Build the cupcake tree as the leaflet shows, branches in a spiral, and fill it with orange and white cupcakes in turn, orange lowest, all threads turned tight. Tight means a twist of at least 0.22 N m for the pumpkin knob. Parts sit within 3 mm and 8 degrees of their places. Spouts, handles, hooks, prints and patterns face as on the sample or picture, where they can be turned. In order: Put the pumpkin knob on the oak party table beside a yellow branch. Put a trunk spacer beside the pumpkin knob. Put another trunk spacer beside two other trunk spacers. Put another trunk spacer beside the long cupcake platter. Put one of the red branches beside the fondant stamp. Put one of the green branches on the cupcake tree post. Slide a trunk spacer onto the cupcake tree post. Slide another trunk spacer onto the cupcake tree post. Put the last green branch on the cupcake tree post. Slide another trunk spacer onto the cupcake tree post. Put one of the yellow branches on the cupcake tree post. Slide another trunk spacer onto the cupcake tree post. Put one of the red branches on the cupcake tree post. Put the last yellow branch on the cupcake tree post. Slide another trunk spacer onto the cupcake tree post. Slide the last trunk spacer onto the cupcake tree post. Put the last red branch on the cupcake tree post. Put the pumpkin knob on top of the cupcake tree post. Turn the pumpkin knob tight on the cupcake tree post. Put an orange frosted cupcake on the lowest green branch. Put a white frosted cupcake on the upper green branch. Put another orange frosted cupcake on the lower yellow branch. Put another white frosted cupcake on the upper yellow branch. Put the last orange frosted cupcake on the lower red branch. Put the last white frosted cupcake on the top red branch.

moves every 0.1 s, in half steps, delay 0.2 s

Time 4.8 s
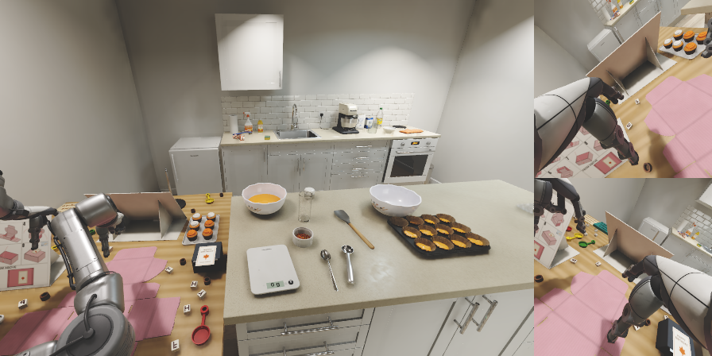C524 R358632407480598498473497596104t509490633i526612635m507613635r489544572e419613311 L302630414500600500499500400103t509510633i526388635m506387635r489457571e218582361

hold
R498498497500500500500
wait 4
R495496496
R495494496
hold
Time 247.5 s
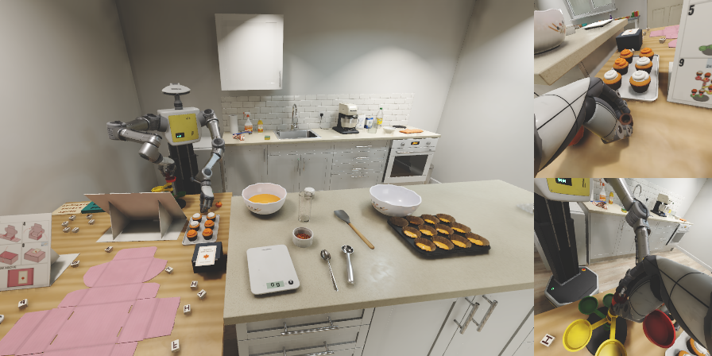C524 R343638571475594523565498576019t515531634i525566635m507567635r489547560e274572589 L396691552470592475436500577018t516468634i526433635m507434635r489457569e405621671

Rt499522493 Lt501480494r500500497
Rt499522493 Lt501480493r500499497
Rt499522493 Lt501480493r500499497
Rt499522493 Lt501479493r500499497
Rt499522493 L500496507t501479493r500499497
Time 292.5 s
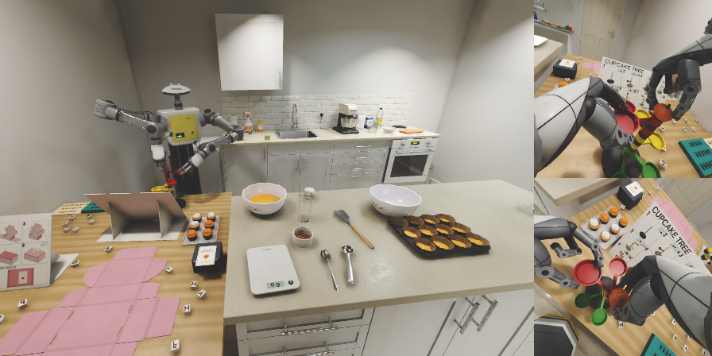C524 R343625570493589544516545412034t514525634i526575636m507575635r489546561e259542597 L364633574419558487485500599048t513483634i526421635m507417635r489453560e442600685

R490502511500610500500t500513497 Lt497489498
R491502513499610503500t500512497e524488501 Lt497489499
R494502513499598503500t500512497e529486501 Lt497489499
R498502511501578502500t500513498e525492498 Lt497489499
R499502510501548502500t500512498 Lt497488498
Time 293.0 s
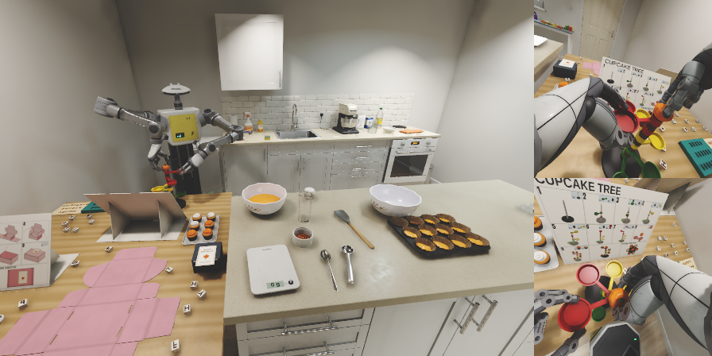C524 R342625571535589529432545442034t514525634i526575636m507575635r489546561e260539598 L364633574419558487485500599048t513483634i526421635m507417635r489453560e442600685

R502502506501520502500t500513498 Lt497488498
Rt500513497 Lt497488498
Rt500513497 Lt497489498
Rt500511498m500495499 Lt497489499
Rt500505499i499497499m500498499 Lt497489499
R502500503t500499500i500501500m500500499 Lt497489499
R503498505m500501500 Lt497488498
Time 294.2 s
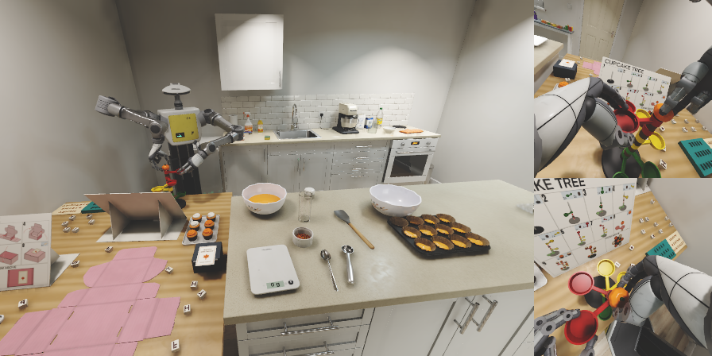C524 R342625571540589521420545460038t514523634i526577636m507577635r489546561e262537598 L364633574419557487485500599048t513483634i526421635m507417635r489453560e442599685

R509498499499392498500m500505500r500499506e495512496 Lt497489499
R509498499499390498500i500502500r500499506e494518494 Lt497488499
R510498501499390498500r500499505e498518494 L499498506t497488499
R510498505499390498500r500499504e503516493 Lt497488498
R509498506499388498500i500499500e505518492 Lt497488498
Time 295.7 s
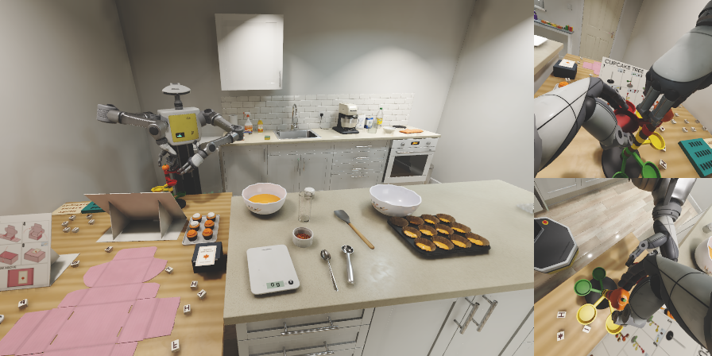C524 R343625572458590484584544531050t513518634i526584635m507584635r489544571e262548594 L364633574419557487485500599048t513483634i526421635m507417635r489453560e442600685

R491498508500390500500e511514495 Lt497489498
R487498506499388503500e511512495 Lt497489498
R488498503499390503500e508514495 Lt497489499
R491498501500390500500e507512496 Lt497489499
R492498498500390500500e501512497 Lt497489499
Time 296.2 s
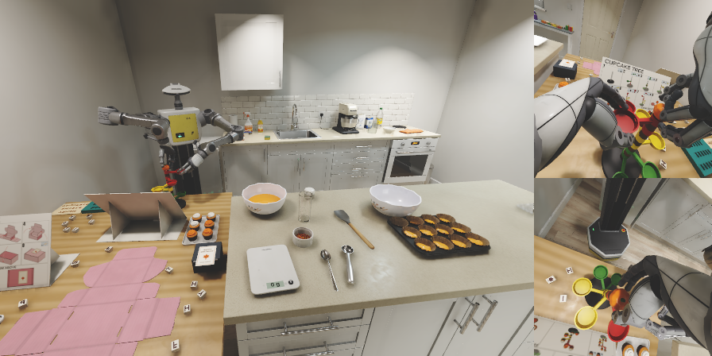C524 R342625572498589455505545589050t513518634i526584635m507584635r489544571e263551593 L364633574419557487485500599048t513483634i526421635m507417635r489453560e442600685

R491498497498390501500 Lt497488498
R493498497498390501500e501510497 Lt497488498
R495498496498402501500 Lt497488498
R498498497498422501500 Lt497489498
R498498501498452501500 Lt497489499
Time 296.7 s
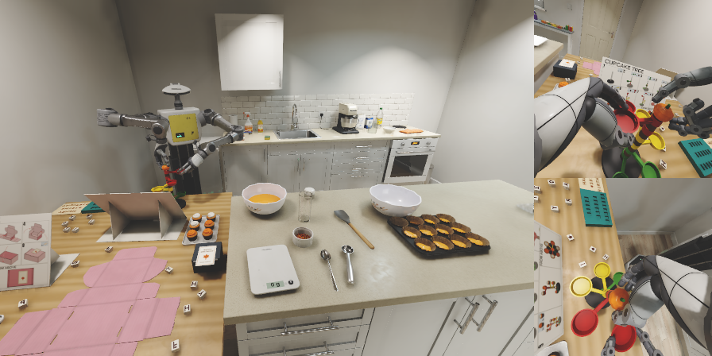C524 R342625572538589476425545549050t513518634i526584635m507584635r489544571e261554593 L364633574419557487485500599048t513483634i526421635m507417635r489453560e442600685

R499498503500482500500 Lt497489499
R501498502500496500500 Lt497489499
Lt497488498
Ri500499500 Lt497488498
R500496504t501504500i500496500m500496500 Lt497488498
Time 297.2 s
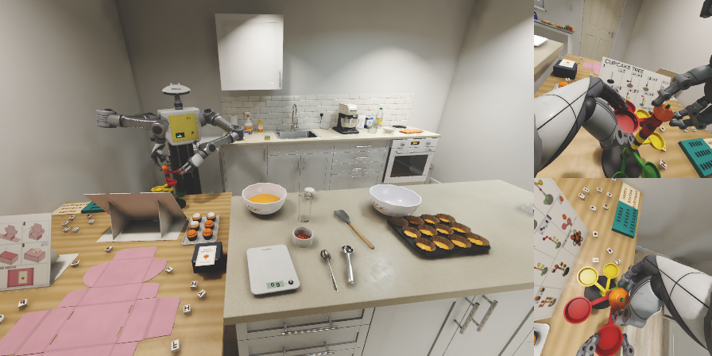C524 R342625572543589488414545524050t513518634i526584635m507584635r489544571e259555593 L364633574419557487485500599048t513483634i526421635m507417635r489453560e442600685

Rt501507500i500492500m500492500 Lt497489498
Rt502510500i500490500m500490500 Lt497489498
Rt500503500i500499500m500497500 Lt497489498
Rt500503499i499498499m500499499r500500499 Lt497489499
Rt500507499i499496499m500498499r500500497 Lt497489499
Rt500511498i499494499m500495498 Lt497489499
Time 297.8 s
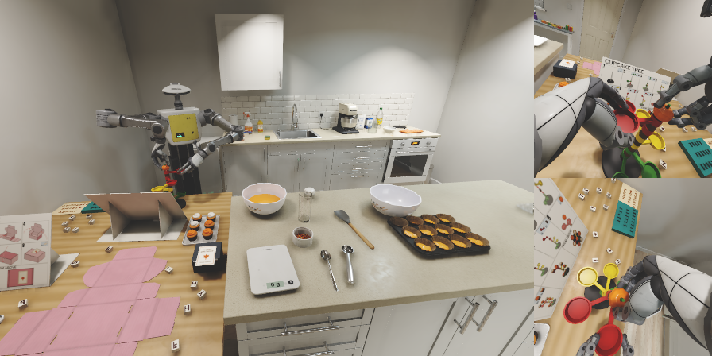C524 R341625572543589488414545524037t514524634i526577636m507577635r489544571e259555593 L364633574419557487485500599048t513483634i526421635m507417635r489453560e442600685

Rt500510498r500500497 Lt497488498
Rt500511498i499493499m500494499r500500497 Lt497488498
Rt500511498i499492499r500500497 Lt497488498
Rt500511498m500494499r500500497 Lt497489498
Rt500511498r500501497 Lt497489499
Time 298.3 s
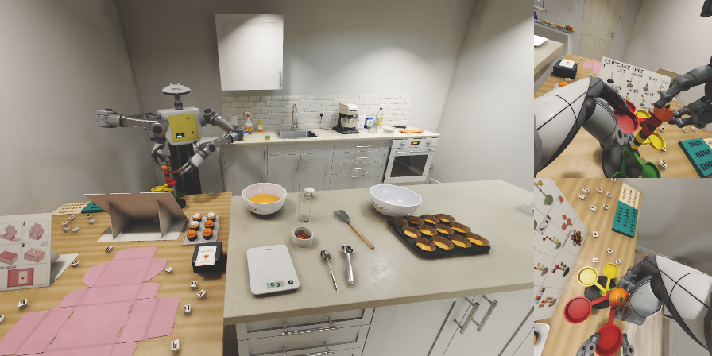C524 R342625572543589488414545524033t515526634i526576635m507576635r489544567e259555593 L364633574419557487485500599048t513483634i526421635m507417635r489453560e442600685

R502500506500520500500t500511497r500501497 Lt497489499
R503502508500548500500t500511497r500501497e513496499 Lt497489499
R504504509500576500500t500512497r500501497e522494498 Lt497488498
R506504510500598500500t500512498i499494499e524498497 Lt497488498
R508504509501608502500t500512498m500496499r500501499e521502496 Lt497488498
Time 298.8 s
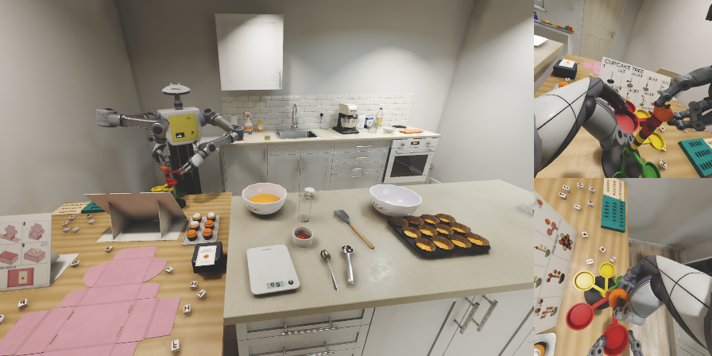C524 R342625572539589478423545545033t515526633i526575636m507575635r489545562e260554593 L364633574419557487485500599048t513483634i526421635m507417635r489453560e442600685

R510504508500612500500t500512498e519502497 Lt497489498
R510504505500612500500t500513498e513498499 Lt497489498
R511504502502612499500t500512498e513498499 Lt497489498
R509504499502612499500t500513498e509498499 Lt497489499
R508504497502612499500t500513498e503496501 Lt497489499
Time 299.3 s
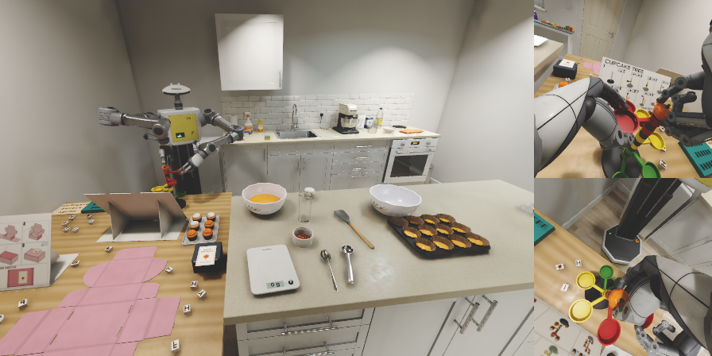C524 R343625573501589455498545589033t514525634i526575636m507574635r489546561e264552593 L364633574419557487485500599048t513483634i526421635m507416635r489453560e442600685

R507504496500612500500t500513498e501494502 Lt497489499
R504504495500612500500t500513498e497494502 Lt497488498
R501504494499612498500t500512497 Lt497488498
R500504493499612498500t500512497 Lt497488498
R498504494501612497500t500512497e493490504 Lt497489498
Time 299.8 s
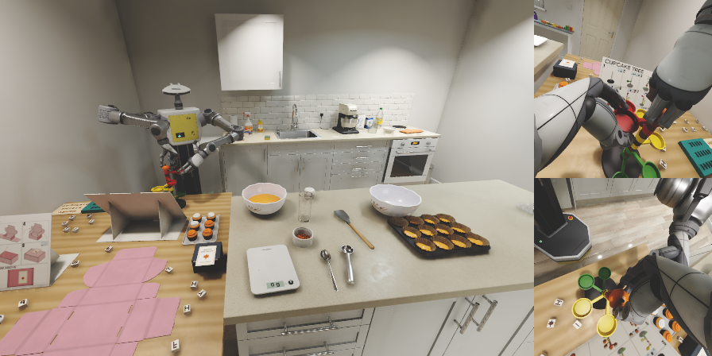C524 R344625572461589477577545545033t514525634i526575636m507574635r489546561e264549593 L364633574419557487485500599048t513483634i526421635m507416635r489453560e442600685

R494504494499612498500t500513497 Lt497489498
R492504495500610500500t500513498 Lt497489498
R491504497500610500500t500512498e493490504 Lt497489499
R490504499498612501500t500512498e499484506 Lt497489499
R489504502498612501500t500512497e500488504 Lt497489499
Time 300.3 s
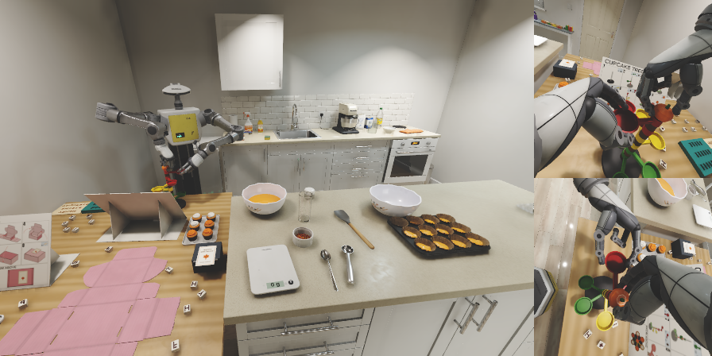C524 R343625571461589523577545455033t515526634i526575636m507575635r489546561e260546595 L364633574419557487485500599048t513483634i526421635m507417635r489453560e442600685

R489504502500612500500t499511497e504492502 Lt497488498
R489504505500612500500t499511497e506492501 Lt497488498
R488504508498612501500t499511497e510492501 Lt497488498
R489504509499612503500t499511498e514492500 Lt497489498
R490504511501610502500t499511498e519492500 Lt497489498
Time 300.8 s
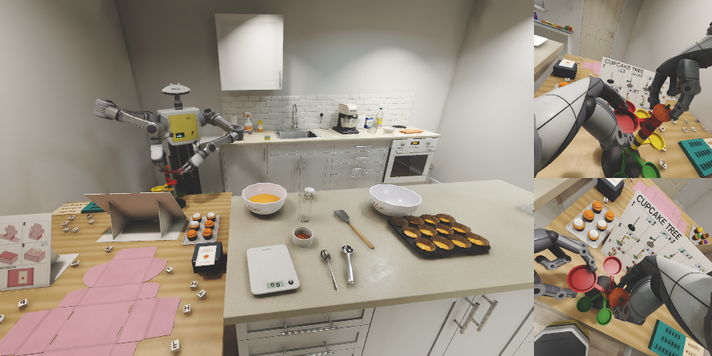C524 R342625570502589545498545411033t515526633i526576636m507575635r489546561e259542597 L364633574419558487485500599048t513483634i526421635m507416635r489453560e442600685

R491504513501610502500t499511498e523490499 Lt497489499
R494504513499598503500t499511498 Lt497489499
R499504513499578503500t499512498 Lt497489499
R499504510501550502500t499512498 Lt497488498
Rt499511498 Lt497488498
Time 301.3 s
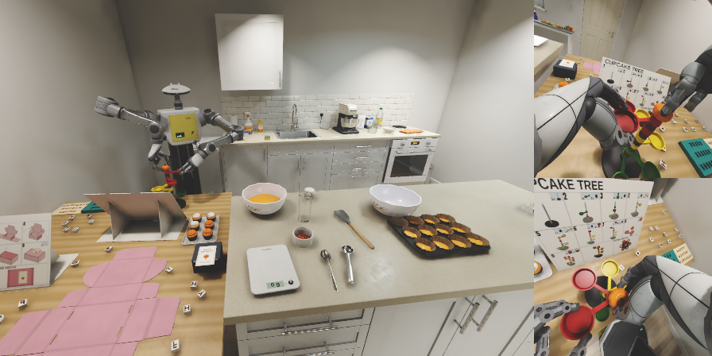C524 R341625571538589523424545452033t515526634i526576636m507575635r489546561e261538598 L364633574419557487485500599048t513483634i526421635m507417635r489453560e442600685

Rt499511497 Lt497488498
Rt499512497 Lt497489498
Rt499510498 Lt497489498
Rt499505499i500497499m500498499 Lt497489498
R502502506t500500501i500501500m500501500 Lt497489499
R502500506t500499500 Lt497489499
R503498505m500501500 Lt497489499
R502498503500480500500t500499500i500501500m500501500 Lt497488498
R503498501500452500500t500498500i500502500m500502500 Lt497488498
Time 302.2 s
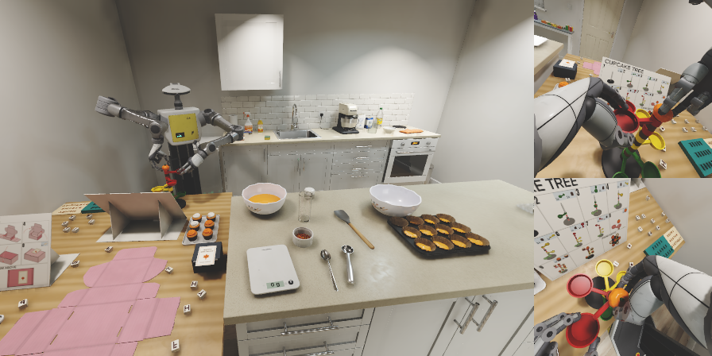C524 R341625571541589518418545465035t514525634i526577636m507576635r489546561e262538598 L364633574419557487485500599048t513483634i526421635m507417635r489453560e442600685

R505498497500424500500t499494500i500506500m500506500r500499502e498510497 Lt497488498
R507498496500402500500t499494500i499507499m500508500r500498505 Lt497489498
R509498499499392498500i499504499m500505500r500497507 Lt497489498
R510498501499390498500i500501500r500498507e497514495 Lt497489499
R511498502499388498500r500500505e500512496 Lt497489499
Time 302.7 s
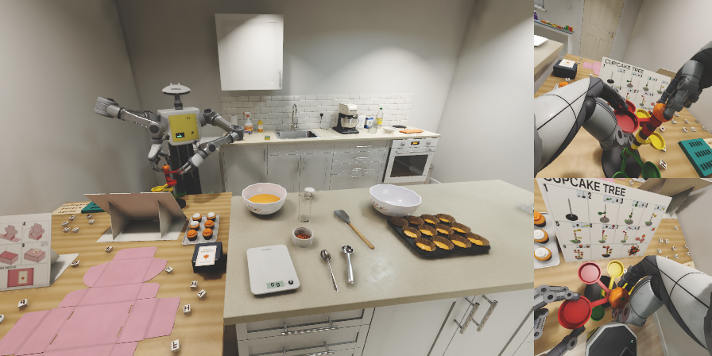C524 R342625571526589537448545428047t514520634i526583636m507582635r489545563e260540597 L364633574419557487485500599048t513483634i526421635m507416635r489453560e442600685

R510498505499390498500m500499500r500500503e501514494 Lt497489499
R509498506500390500500r500500502e507516493 Lt497488498
R509498506500388500500e509518492 Lt497488498
R508498509499390498500e513518491 Lt497488498
R506498513499390498500e512516492 Lt497489498
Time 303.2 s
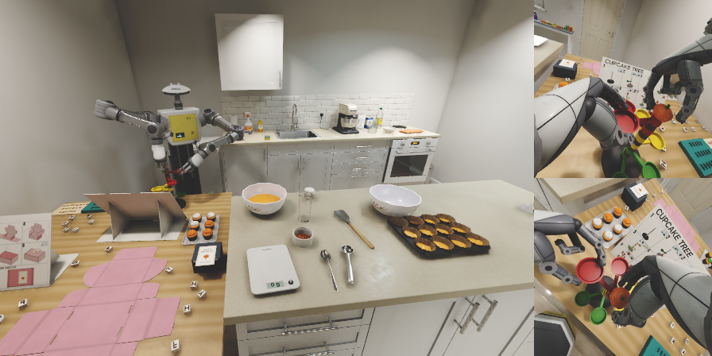C524 R343625571481589541538545419050t513518634i526584636m507584635r489543570e259543596 L364633574419557487485500599048t513483634i526421635m507417635r489453560e442600685

R504498514500390500500e513518491 Lt497489498
R501498513500390500500e518518491 Lt497489498
R499498513500388500500e516518492 Lt497489499
R497498514500390500500e516518492 Lt497489499
R496498512500390500500e521518492 Lt497489499
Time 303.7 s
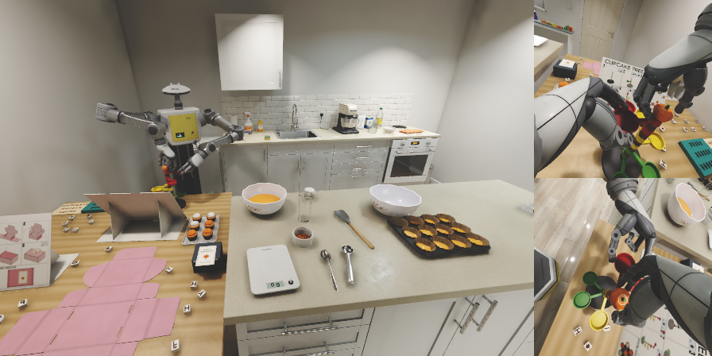C524 R343625571456589508588545484050t513518634i526584636m507584635r489543571e261547595 L364633574419557487485500599048t513483634i526421635m507416635r489453560e442600685

R495498510500390500500e519516493 Lt497488498
R492498510501388502500e515518493 Lt497488498
R491498508501390502500e513516494 Lt497488498
R490498506500390500500e511512495 Lt497489498
R489498502498390501500e507512496 Lt497489498
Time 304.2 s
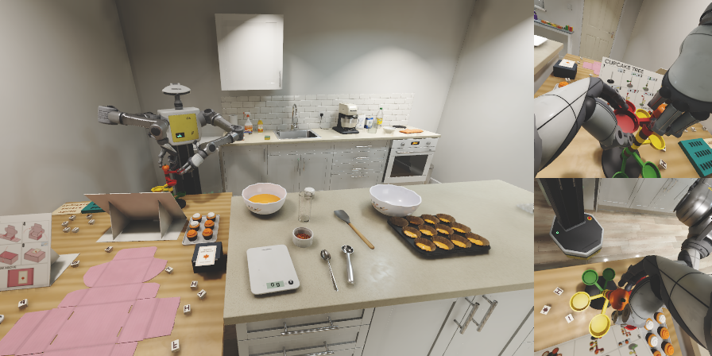C524 R343625572476590462549545575050t513518634i526584636m507584635r489543571e263550593 L364633574419557487485500599048t513483634i526421635m507416635r489453560e442600685

R488498500498390501500e507512496 Lt497489498
R490498499499388503500e501512497 Lt497489499
R492498498499390503500e501512497 Lt497489499
R493498497500390500500 Lt497489499
R495498496500404500500 Lt497488498
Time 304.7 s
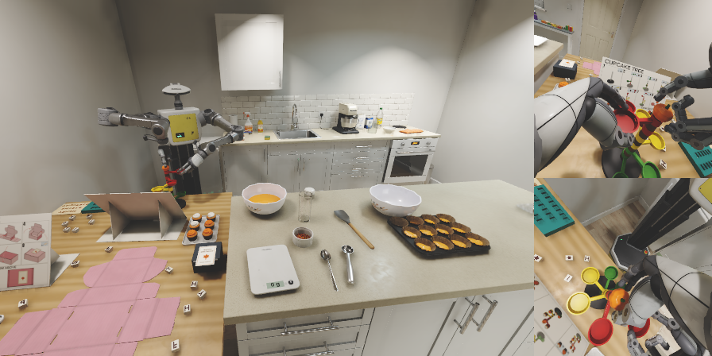C524 R342625572521589460459545579050t513518634i526584636m507584635r489543571e262553593 L364633574419557487485500599048t513483634i526421635m507416635r489453560e442600685

R497498495498422501500e497504499 Lt497488498
R501498497498450501500 Lt497488498
Lt497489498
R500498504 Lt497489498
R500496504500500500500 Lt497489499
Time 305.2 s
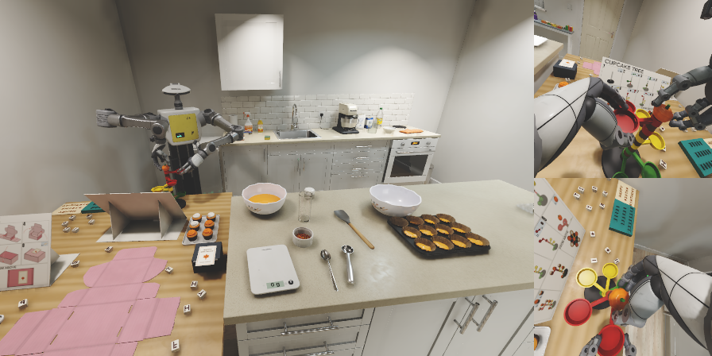C524 R341625572543589488414545526050t513518634i526584636m507584635r489543571e260554593 L364633574419557487485500599048t513483634i526421635m507416635r489453560e442600685

Lt497489499
Ri500499500 Lt497489499
Rt501504500i500495500m500496500 Lt497488498
Rt501507500i500492500m500493500 Lt497488498
Rt502510500i500490500m500490500 Lt497488498
Rt502510500i500494500m500495500 Lt497489498
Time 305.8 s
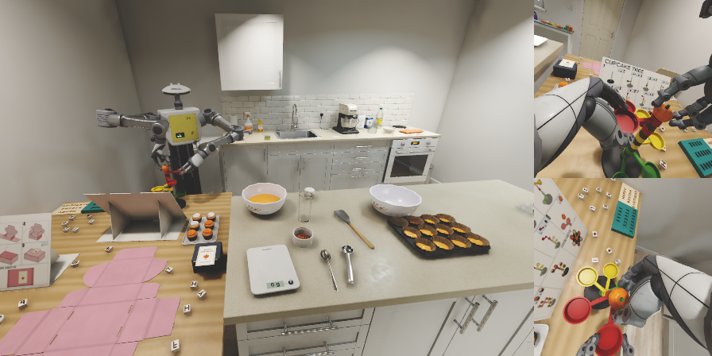C524 R342625572543590489414544525046t513520634i526581636m507582635r489543571e260554593 L364633574419557487485500599048t513483634i526421635m507416635r489453560e442600685

Rt500499500i500499499m500495500 Lt497489498
Rt500502499i499496499m500499499 Lt497489498
Rt500507499i499493499m500496499r500501498 Lt497489499
Rt501510498i499493499m500496498r500500497 Lt497489499
Rt500508499r500500497 Lt497489499
Rt500508498r500500497 Lt497488498
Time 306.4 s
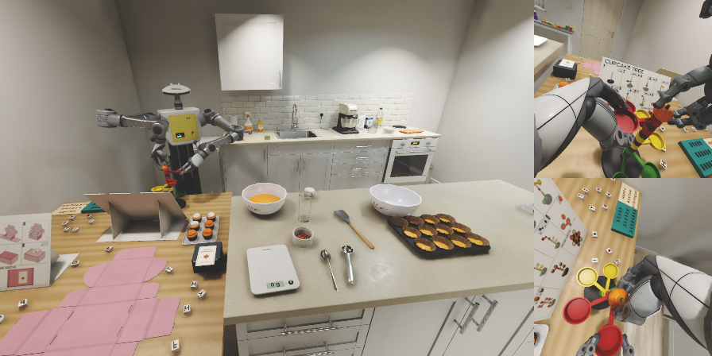C524 R341625572543590489414544525035t514524634i526576636m507575635r489543571e260554593 L364633574419557487485500599048t513483634i526421635m507416635r489453560e442600685

Rt500508498r500500497 Lt497488498
Rt500508498r500500497 Lt497488498
R500500504498520501500t500508498r500500497 Lt497489498
R503500508498548501500t500508498r500501497 Lt497489498
R504502509500576500500t500510498r500501497 Lt497489498
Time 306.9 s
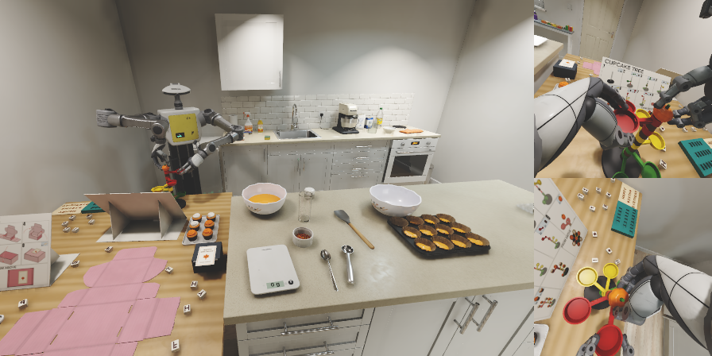C524 R341625572543590487414544526034t514525634i526575636m507575635r489543565e260554593 L364633574419557487485500599048t513483634i526421635m507416635r489453560e442600685

R506504510500598500500t500511498i499493498m500496499e518498498 Lt497489499
R508504509500610500500t501512498r500501498e521494499 Lt497489499
R509504506500612500500t501513498e518496498 Lt497489499
R509504503502610499500t501512498i499494499r500501499e513498499 Lt497488498
R508504502502610499500t501512498r500502499e509498499 Lt497488498
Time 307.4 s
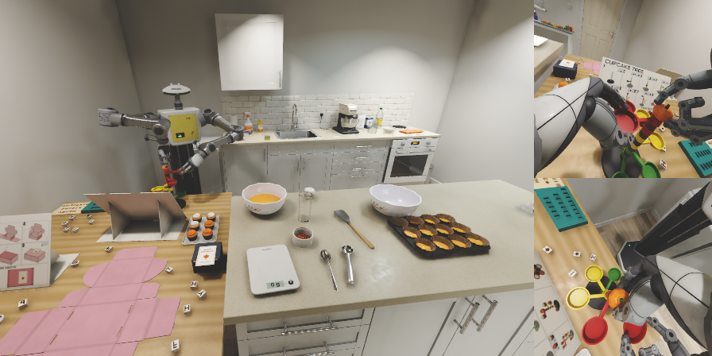C524 R342625572519589459462545581034t514524634i526574635m507574634r489545561e263553593 L364633574419557487485500599048t513483634i526421635m507417635r489453560e442600685

R507504500500610500500t501512498 Lt497488498
R508504497500612500500t501512498 Lt497489498
R507502496502612499500t501512498e501494502 Lt497489498
R504502495501610497500t501512498e498488504 Lt497489498
R501504494499612498500t501513497 Lt497489499
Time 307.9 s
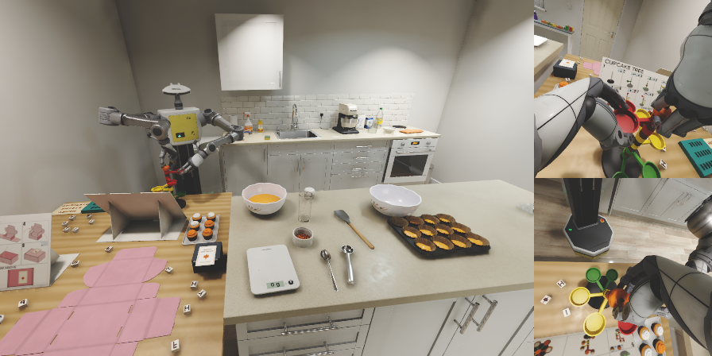C524 R343625572477589461544545577034t514524634i526575635m507574634r489547560e264552593 L364633574419557487485500599048t513483634i526421635m507416635r489453560e442600685

R500504496499612498500t500512498 Lt497488499
R497502495499612498500t500512498e495490503 Lt497488499
R495502496500610500500t500512498 Lt497488498
R492504495500612500500t500512498 Lt497488498
R491504497499612498500t500512498e493488504 Lt497488498
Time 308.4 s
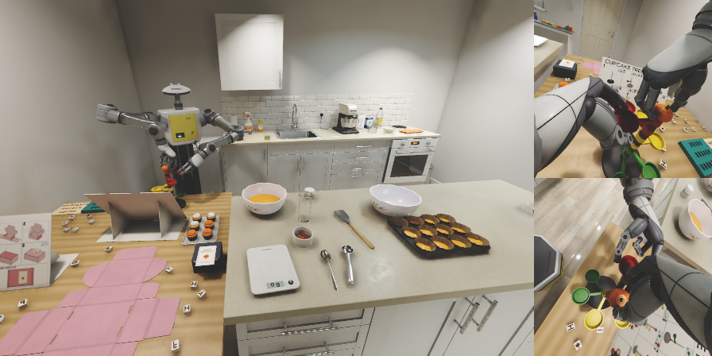C524 R344625571455589505589545490033t514525634i526575635m507574635r489547560e262548594 L364633574419557487485500599048t513483634i526421635m507417635r489453560e442600685

R490502499499612498500t500512498e496486505 Lt497488498
R489504502500610500500t500512498e498490504 Lt497488498
R489504502498610501500t500512498e504492502 Lt497488498
R489504505498612501500t500511498e504492502 Lt497489498
R488504508498612501500t500512498e510492501 Lt497489498
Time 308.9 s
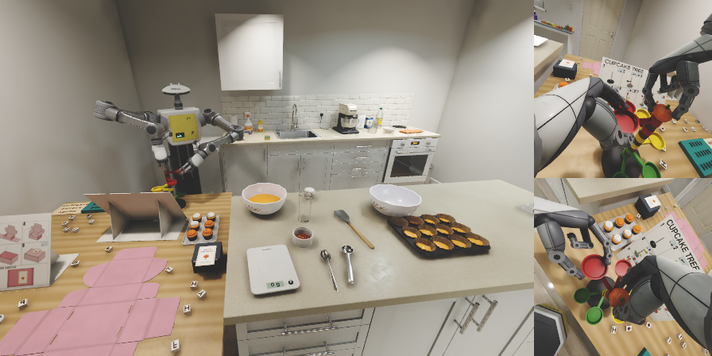C524 R343625570479589540543545422033t514525634i526576636m507575635r489547560e259544596 L364633574419557487485501599048t513483634i526421635m507416635r489453560e442600685

R491504508501610502500t500511498e514492500 Lt497488498
R490504511501610502500t500511498e519492500 Lt497488498
R493502512499610503500t500511497e523490499 Lt497488499
R496502512499598503500t500512497e525492498 Lt497488499
R498504511501580502500t500512497e523492499 Lt497488498
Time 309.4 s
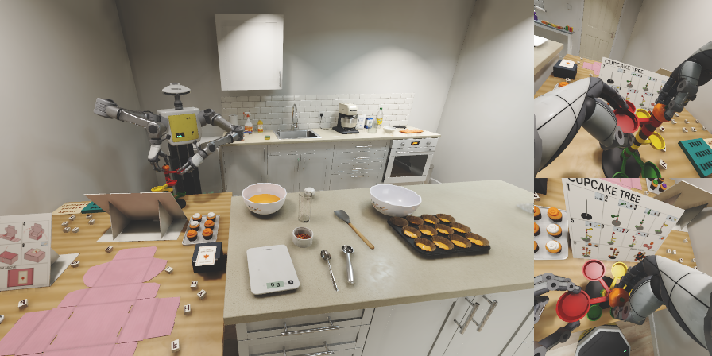C524 R342625570528589535445545430033t514525634i526575636m507575635r489547560e259540597 L364633574419557487485501599048t513483634i526421635m507417635r489453560e442600686

R499502510501550502500t500511498e522498498 Lt497488498
Rt500512498 Lt497488498
Rt500511498 Lt497488498
R500502504500500500500t500512498 Lt497488498
Rt500512498 Lt497488498
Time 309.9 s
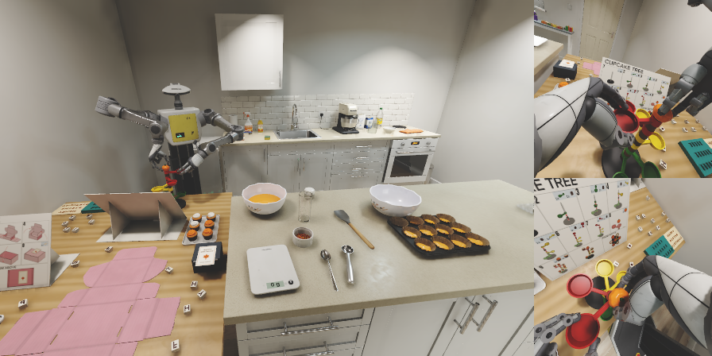C524 R341625571541589518418545465033t514525634i526575636m507575635r489547560e262538598 L364633574419557487485501599048t513483634i526421635m507417635r489453560e442600685

Rt500510498 Lt497488498
Rt500505499i500497499m500498499 Lt497488498
R502500503t500499500i500501500m500501500 Lt497488498
Lt497488498
R502498503t500499500i500501500m500501500 Lt497488498
R502498503501480502500t500499500i500501500m500501500 Lt497488498
R503498501500452500500t500498500i500502500m500502500 Lt497488498
R505498497500424500500t499495500i500506500m500506500r500499502 Lt497488498
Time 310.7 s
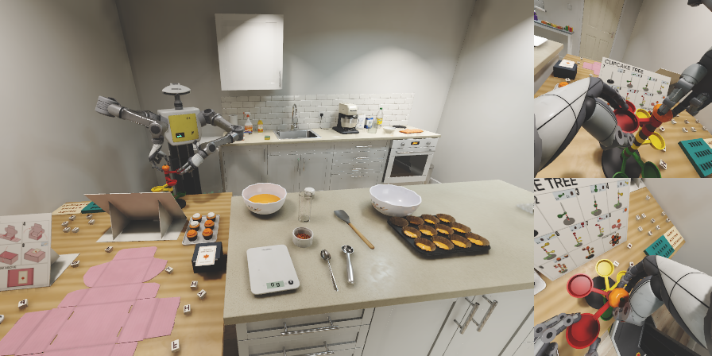C524 R341625571541589518418545465036t514524634i526577636m507576635r489547560e262538598 L364633574419557487485501599048t513483634i526421635m507417635r489453560e442600685

R508498497500402500500t499495500i499507500m500508500r500498505e495512496 Lt497488498
R511498498499392498500i499504500r500499506e495512496 Lt498488498
R510498501499388498500m500502500r500499506e495514496 Lt498488498
R509498503499388498500r500499505e498516494 Lt498488498
R509498503499388498500r500498505e503516493 Lt498488499
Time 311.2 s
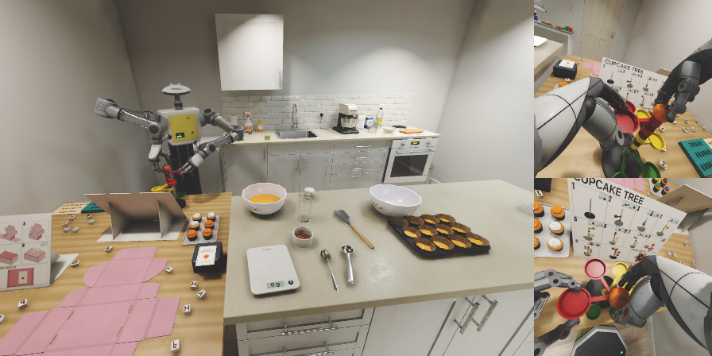C524 R342625571518589541464545418049t513519634i525584636m507584635r489545564e260541597 L364633574419557487485501599048t513483634i526421635m507417635r489453560e442600686

R509498506500390500500 Lt498488499
R510496508500390500500 Lt498488499
R508498509499390498500 Lt498488498
R505498511499390498500e512514492 Lt498488498
R503498512500388500500e517510494 Lt498488498
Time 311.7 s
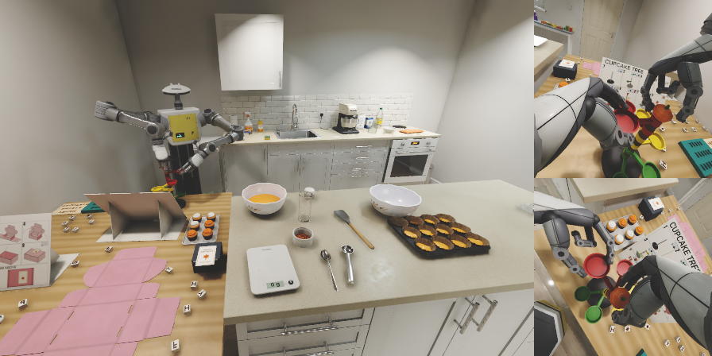C524 R343625571472589536554545429049t513518634i525584636m507584635r489543571e259544596 L364633574419557487485501599048t513483634i526421635m507417635r489453560e442600686

R501498513500390500500e521516492 Lt498488498
R500498514500390500500e516520492 Lt498488498
R497498514500388500500e516518492 Lt498488498
R496498512500390500500e516518492 Lt498488498
R495498510501390502500e519516493 Lt498488498
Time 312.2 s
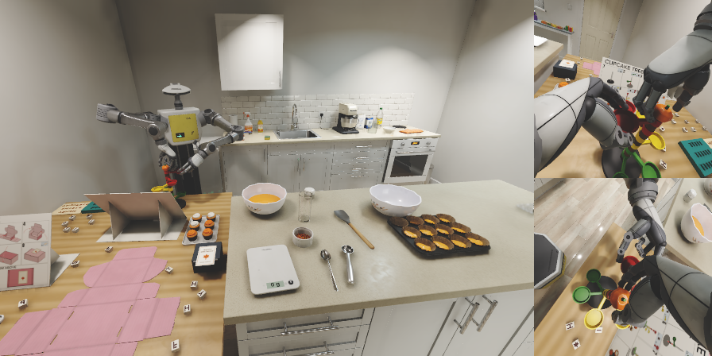C524 R343625572456589493589545513049t513518634i525584636m507584635r489543571e261548594 L364633574419557487485501599048t513483634i526421635m508417635r489453560e442600685

R494498509501390502500e517516494 Lt498488498
R493498507500390500500e513514494 Lt498488498
R489498505500390500500e508514495 Lt498488499
R488498503499390503500e507512496 Lt498488499
R489498502499390503500e505512497 Lt498488498
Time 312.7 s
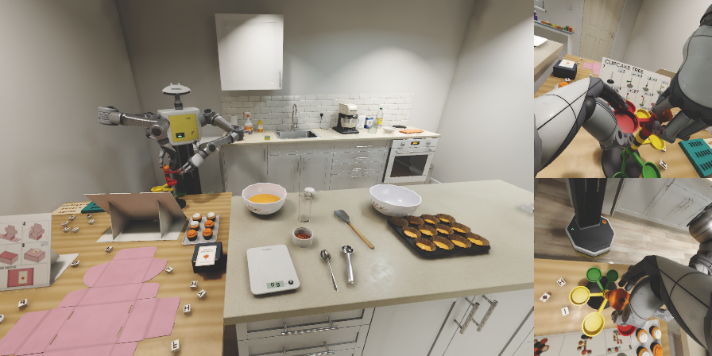C524 R343625572480590460541544580049t513518634i525584636m507584635r489543571e263551593 L364633574419557487485501599048t513483634i526421635m508417635r489453560e442600685

R490498499498390501500e503510498 Lt498488498
R491498497500390500500e499510498 Lt498488498
R492498495500390500500e501510497 Lt498488498
R497498495498402501500e499506498 Lt498488498
R498498497498422501500 Lt498488498
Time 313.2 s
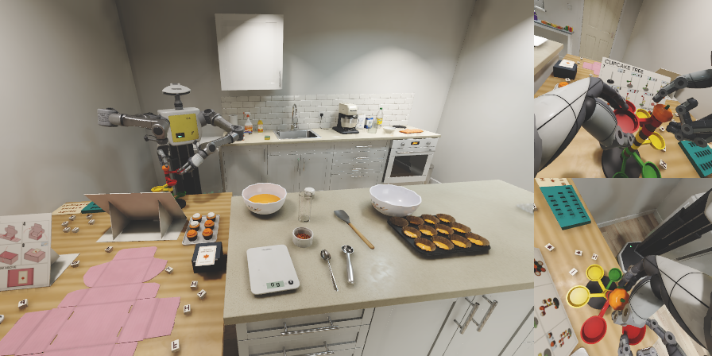C524 R342625572525589463451545575049t513518634i525584636m507584635r489543571e261554593 L364633574419557487485501599048t513483634i526421635m508417635r489453560e442600685

R498498501498452501500 Lt498488498
R499498503500480500500 Lt498488498
Lt498488499
Lt498488499
R502498503498502501500i500499500 Lt498488499
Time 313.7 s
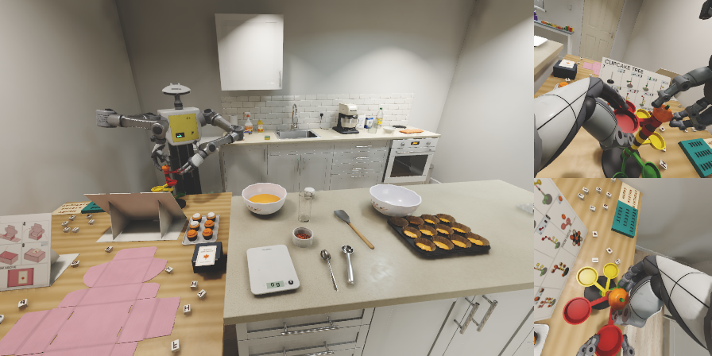C524 R341625572543589488414545525049t513518634i525584636m507584635r489543571e259555593 L364633574419557487485501599048t513483634i526421635m508417635r489453560e442600686

Rt501504501i500496500m500496501 Lt498488498
Rt501507501i500492500m500493501 Lt498488498
Rt502510500i500490500m500490500 Lt498488498
Rt501505500i500494500m500494500 Lt498488498
Rt500500499i500499500m500494500 Lt498488498
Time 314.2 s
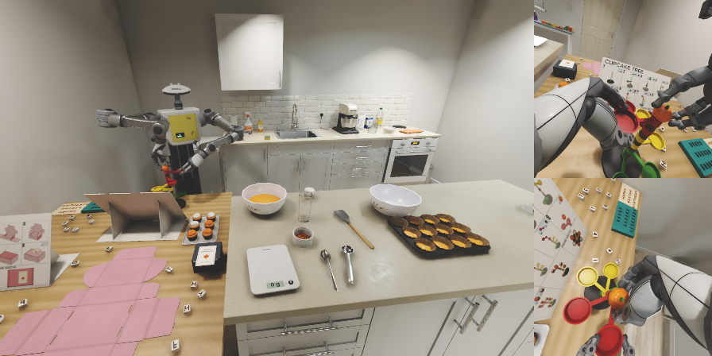C524 R342625572543590488414544524043t514521635i525580636m507581636r489543571e260555593 L364633574419557487485501599048t513483634i526421635m507417635r489453560e442600685

Rt501511497i500493498m500495498 Lt498488498
Rt503528492i499485496m499488495r500500497 Lt498488498
Rt504538486i498480494m499483492 Lt498488498
Rt503531490i498484495m499487494r500500497 Lt498488498
Rt503531490i497483495m499486495r500500497 Lt498488498
Rt503531490i497482495r500500497 Lt498488499
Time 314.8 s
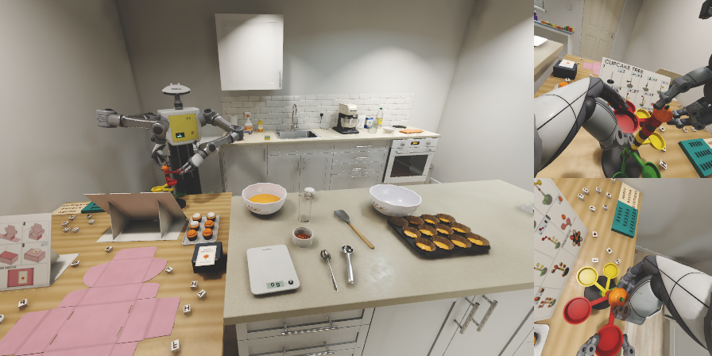C524 R342625572543589488414545525031t515527634i526575635m507574635r489543568e260555593 L364633574419557487485501599048t513483634i526421635m507417635r489453560e442600686

Rt503532489r500500497 Lt498488499
R500500504500520500500t503531489r500501497 Lt498488498
R503502508500548500500t503531490i498483495r500501497 Lt498488498
R504504509500576500500t503534488i498482495m500486494r500501497 Lt498488498
R506508510500598500500t503536486i498481494m500484493e521502496 Lt498488498
